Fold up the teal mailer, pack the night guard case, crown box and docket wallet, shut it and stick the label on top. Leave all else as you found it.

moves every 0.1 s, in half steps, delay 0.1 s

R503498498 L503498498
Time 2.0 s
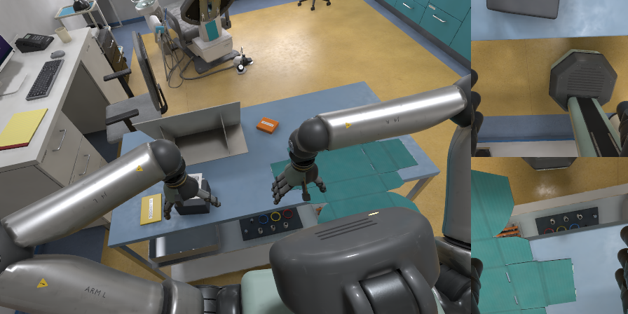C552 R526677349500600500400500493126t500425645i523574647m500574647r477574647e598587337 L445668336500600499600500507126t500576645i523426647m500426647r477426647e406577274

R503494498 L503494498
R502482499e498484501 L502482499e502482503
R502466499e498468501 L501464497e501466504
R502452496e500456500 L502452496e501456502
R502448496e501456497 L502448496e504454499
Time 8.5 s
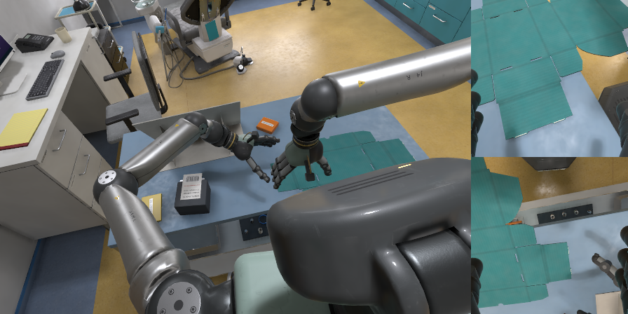C552 R526654349500600500400500493126t500425645i523574647m500574647r477574647e598563337 L506683386578562490477513403126t500576645i523426647m500426647r477426647e411623328

L513502501490494507500e520490518
L509500499495496506500e514490510
L504500499498496504500
hold
L502498499500500500500
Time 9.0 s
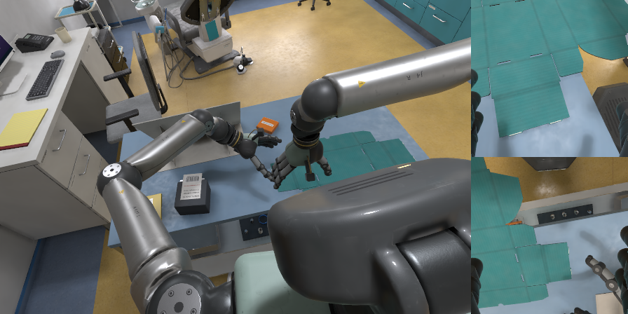C552 R526654349500600500400500493126t500425645i523574647m500574647r477574647e598563337 L508684387575565489482504402126t500576645i523426647m500426647r477426647e414620330

hold
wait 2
L502498496
hold
L502496496
L502496496
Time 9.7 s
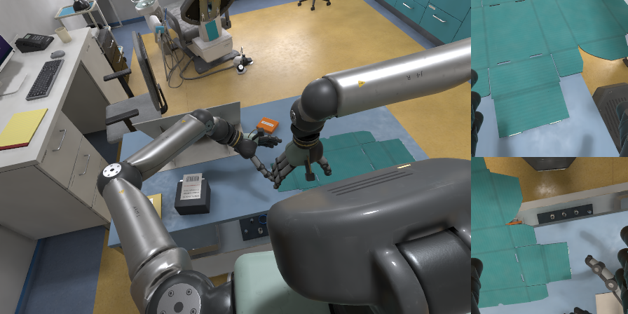C552 R526654349500600500400500493126t500425645i523574647m500574647r477574647e598563337 L508684387575565489482504402126t500576645i523426647m500426647r477426647e414621330

hold
hold
R508508490491498511500t500502500i500498500m500498500r500498500
R515518483479496522500t500506500i500494500m500494500r500494500
R520522479474496525500t500509500i500491500m500491500r500491500
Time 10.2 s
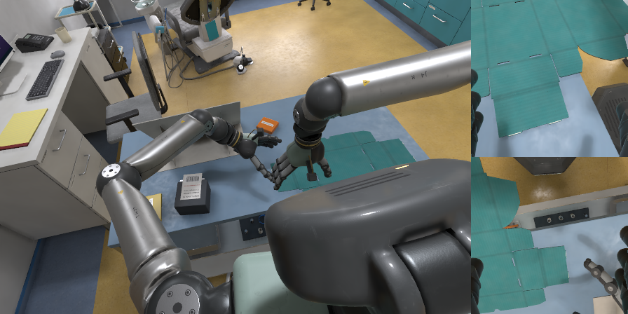C552 R526654349497600497400497493126t500425645i523573647m500573647r477573647e601565337 L508683387575565489482504402126t500576645i523426647m500426647r477426647e414620330

R520520479475496524500t500510500i500490500m500490500r500490500
R517520479475496527500t500510500i500490500m500490500r500490500
R514522478475496527500t500508500i500489500m500489500r500489500
R515522480476498526500t500507499i500489499m500489499r500489499
R517522479476502526500t500506499i500489499m500489499r500489499
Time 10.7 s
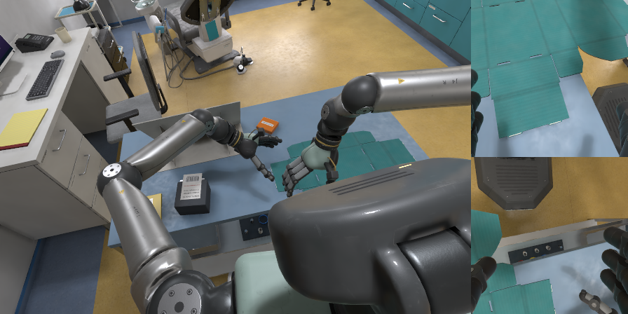C552 R531661343472592471405469493100t500439646i523557647m500557647r477557647e621581339 L509683387575565489482504402126t500576645i523426647m500426647r477426647e414620330

R518524476476504526500t500506500i500490500m500490500r500489500
R518526476478504527500t500507499i500495500m500495500r500495500
R518526476478506527500t500508499i500494500m500494500r500494500e556558476
R519526475478508527500t500510500i500496500m500496500
R518526473479508526500t500501500i500498500m500498500r500497500
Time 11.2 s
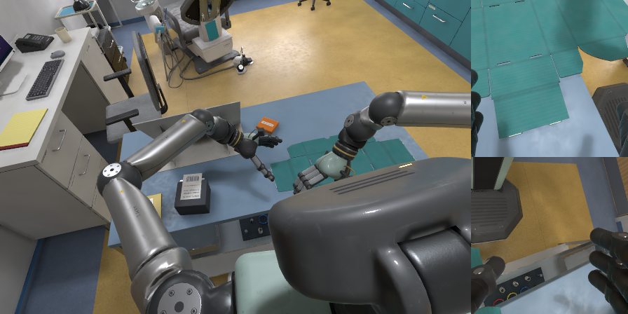C552 R534667337451575456415447504082t500447645i523546646m500546646r477546646e638597334 L509683387575565489482504402126t500576645i523426647m500426647r477426647e414620330

R517528472479512526500t500513500i500491500m500491500r500491500
R518528473481514525500t500501500i500499500m500499500r500499500
R519530470481516525500t500503500r500501500
R520528469482518524500t500500499
R519530468484520523500t500501500
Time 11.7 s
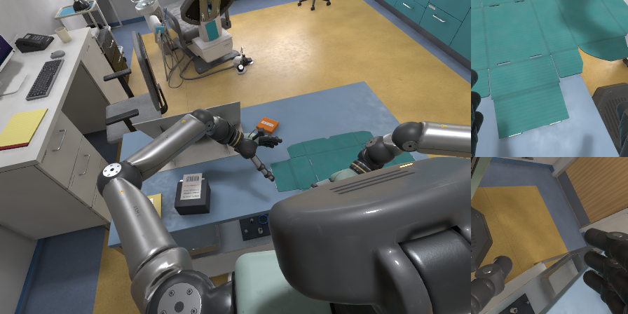C552 R539674330430552451432431525069t500455645i523541646m500541646r477541646e652613322 L509683387575565489482504402126t500576645i523426647m500426647r477426647e414620330

R519532468485522520500
R520532465485526520500
R521534464485528517500
R522536461487528513500
R522536458488530511500
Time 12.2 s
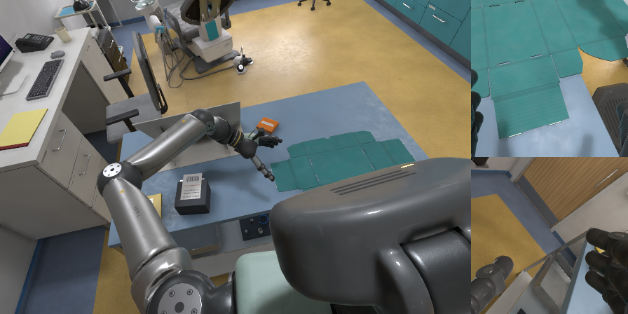C552 R545684321411528465457425550070t500455645i523542646m500542646r477543646e663623304 L509683387575565489482504402126t500576645i523426647m500426647r477426647e414620330

R524538457487534506500
R525540454489534502500
R526542453492532498500
R527542450493532493500
R523540453492530488500
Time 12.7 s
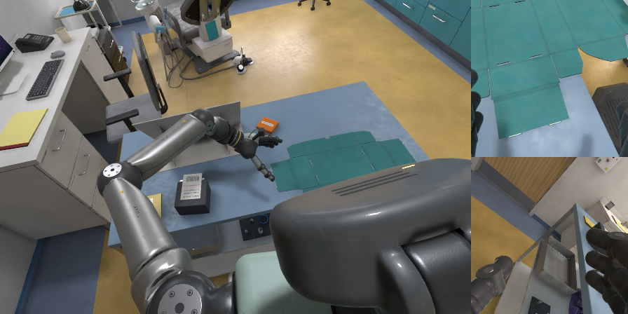C552 R552695310403523491477430568070t500455645i523542646m500542646r477543646e669624285 L509683387575565489482504402126t500576645i523426647m500426647r477426647e414620330

R514524471497518492500
R505508489
hold
R499498498499500498500
hold
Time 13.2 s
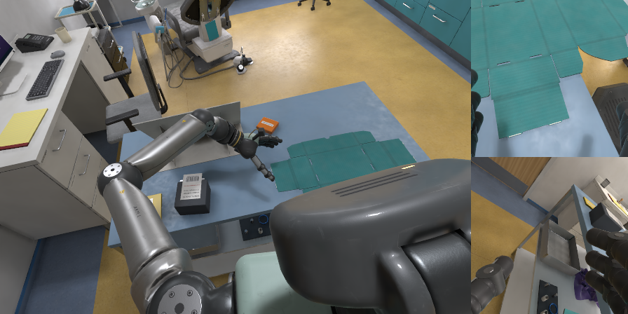C552 R554700305404527502482432571070t500455645i523542646m500542646r477543646e670622277 L509683387575565489482504402126t500576645i523426647m500426647r477426647e415620330

R498498497500500500500
hold
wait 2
R498498497 L496500498
hold
hold
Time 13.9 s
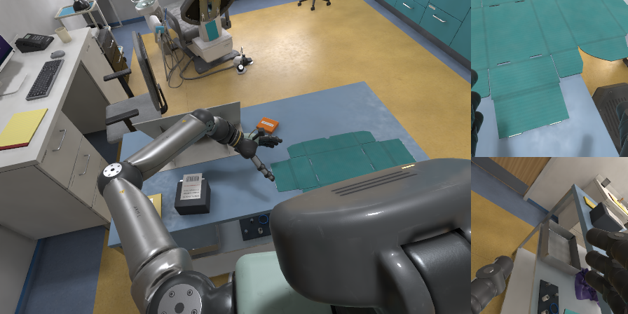C552 R554700305404527502482433572070t500455645i523542646m500542646r477543646e670622277 L509683387575565489482504402126t500576645i523426647m500426647r477426647e414620330

R498500497
hold
Lt500494503i500503502m500503502r500503502
Lt500466510i500519507m500519507r500519507
R499498498 Lt500432508i500542510m500541510r500541510
Lt500405492i500553508m500553508r500553508
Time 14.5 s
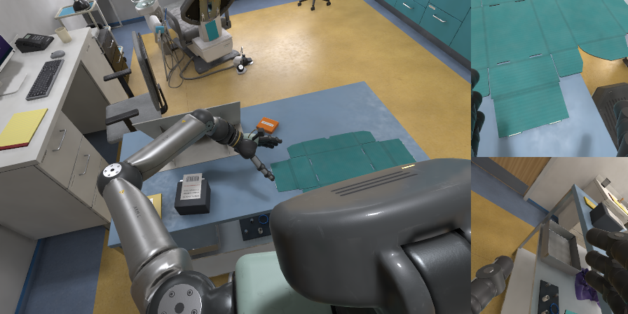C552 R554700305404527502482433572070t500455645i523542646m500542646r477543646e670622277 L508684387575565489482504402122t500569648i523430649m500430649r477430649e414620330

Lt500411479i500549503m500549503r500549503
Lt500439477i500531499m500531500r500531500
Li500515499
Lt500486492i500507498m500512498r500506498
Lt500495496i500506492m500523491r500508492
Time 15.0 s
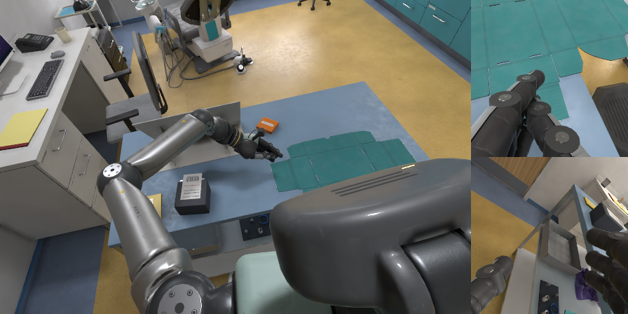C552 R554700305404527502482433572070t500455645i523542646m500542646r477543646e670622277 L508684387575565489482504402000t500483645i523486656m500471658r477485657e414620330

Lt500507499i500506476m500524475r500506475
Lt500517501i500499460m500518458r500502460
Lt500517500i500494464m500514456r500495462
Lt500516502i500491478m500514464r500491478
Lt500507499i500495492m500505482
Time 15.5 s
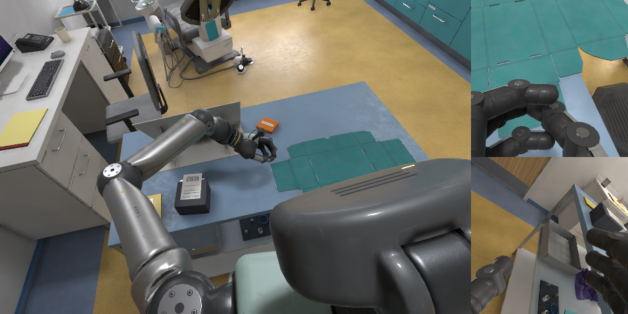C552 R554700305404527502482433572070t500455645i523542646m500542646r477543646e670622277 L508683387575565489482504402000t500491644i523496619m500481629r477498619e414620330

Lt500507500i500496497m500499495r500495497
Lt500505501i500498496m500500498r500497497
Lt500503501m500501498 B501497500
Lt500501501i500499498 B503490501
Lm500501499 B506479503
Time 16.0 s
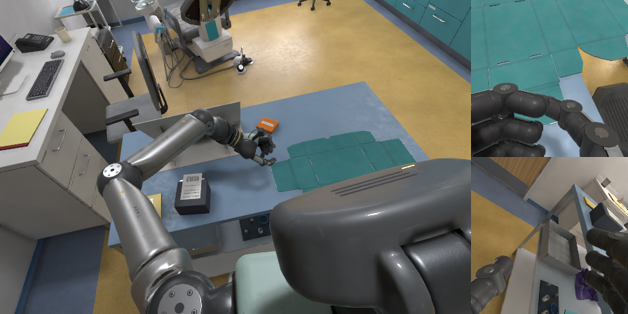C552 R554700305404527502482433572070t500455645i523542646m500542646r477543646e671622277 L508683387575565489482504402000t500501644i523489609m500487610r477490609e415620331

B508468505
B511458506
Lt500499501m500501499 B514450507
B515445508
L499498498 B517440509
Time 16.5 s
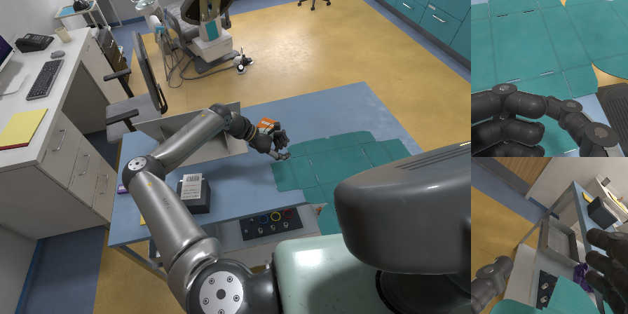C552 R572700312404527500481433571070t500455645i523542646m500542646r477543646e688622286 L524683393575565491484504401000t500501644i523489608m500488609r477489608e432620335

Lm500501500 B517439509
B518437510
B517440509
B515444508
B513450507
